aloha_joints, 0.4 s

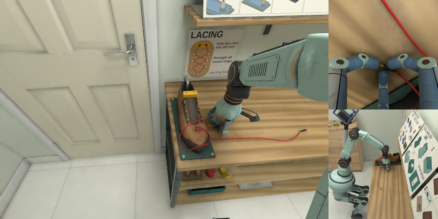R joints 9 7 104 3 55 -115, 445 -61 819, 0 0 -100, -26 96 0, 17, tips 0 -16 132, 14 8 132, -15 9 132. Torso joints 60. Base. Head -5 46. Camera 92 203 1305, 70 -6 -72, -8 -100 0
[0.149, 0.123, 1.824, 0.048, 0.961, -2.011, 0.12, 0.000, -0.016, 0.132, 0.014, 0.008, 0.132, -0.015, 0.009, 0.132, 0.060, 0.000, 0.000, 0.000, -0.082, 0.799]

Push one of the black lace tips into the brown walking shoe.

[0.149, 0.123, 1.824, 0.048, 0.961, -2.011, 0.08, 0.000, -0.011, 0.132, 0.010, 0.006, 0.132, -0.011, 0.007, 0.132, 0.060, 0.000, 0.000, 0.000, -0.085, 0.799]
